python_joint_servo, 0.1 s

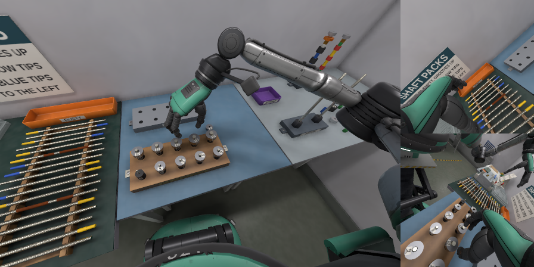R joints 84 45 -68 113 107 -75 -43, 403 -35 115, -1 1 -100, -29 96 1, 48, tips 15 15 125, 24 79 126, 6 78 126, -10 40 64, -21 39 58. L joints 18 66 36 127 75 -104 22, 408 386 247, 0 0 -100, -100 0 0, 96, tips 15 12 123, 21 -106 124, 4 -106 125, -13 -107 122, -28 -104 102. Torso joints 186. Camera 165 -15 421, 57 -14 -81, -18 -98 4
right.servo_j([1.464, 0.790, -1.195, 1.970, 1.875, -1.307, -0.743])
right.gripper.move(0.048)
right.move_thumb(0.015, 0.015, 0.125)
right.move_index(0.024, 0.079, 0.126)
right.move_middle(0.006, 0.078, 0.126)
right.move_ring(-0.010, 0.040, 0.064)
right.move_little(-0.021, 0.039, 0.058)
left.servo_j([0.309, 1.155, 0.621, 2.220, 1.309, -1.816, 0.389])
left.gripper.move(0.096)
left.move_thumb(0.015, 0.012, 0.123)
left.move_index(0.021, -0.106, 0.124)
left.move_middle(0.004, -0.106, 0.125)
left.move_ring(-0.013, -0.107, 0.122)
left.move_little(-0.028, -0.104, 0.102)
torso.move(0.186)

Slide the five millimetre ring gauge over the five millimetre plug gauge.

right.servo_j([1.453, 0.834, -1.159, 1.845, 1.925, -1.387, -0.898])
right.move_index(0.024, 0.078, 0.126)
right.move_ring(-0.010, 0.040, 0.066)
right.move_little(-0.021, 0.039, 0.059)
left.servo_j([0.310, 1.156, 0.620, 2.220, 1.310, -1.816, 0.390])
